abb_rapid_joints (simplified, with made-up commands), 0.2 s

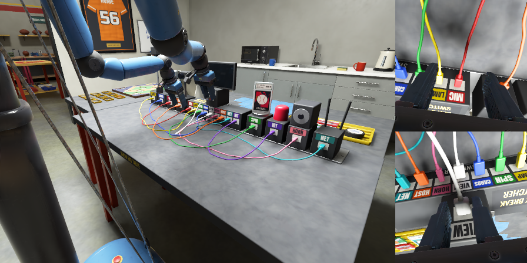R joints -32 34 55 -13 -70 34, 633 73 148, 38 0 -92, -1 100 -1, 32. L joints 1 7 86 0 -71 -1, 566 224 98, 38 1 -92, 0 100 1, 65. Torso joints 831. Base. Camera -102 -586 377, 65 66 -39, 71 -71 -1
T_ROB_R: MoveAbsJ [-31.8,34.3,54.8,-12.6,-70.4,33.6], v10, fine, tool0;
T_ROB_R: g_MoveTo 31.7;
T_ROB_L: MoveAbsJ [1.0,7.4,86.4,-0.1,-71.5,-0.8], v10, fine, tool0;
T_ROB_L: g_MoveTo 65.3;
Set_torso [830.8];
Set_base [0.0,0.0,0.0];

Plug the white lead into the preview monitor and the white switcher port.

T_ROB_R: MoveAbsJ [-31.8,34.9,53.3,-12.6,-69.4,33.8], v30, fine, tool0;
T_ROB_R: g_MoveTo 32.9;
T_ROB_L: MoveAbsJ [1.1,7.7,85.8,0.0,-71.3,-0.9], v20, fine, tool0;
T_ROB_L: g_MoveTo 69.9;
Set_base [0.1,0.2,0.0];
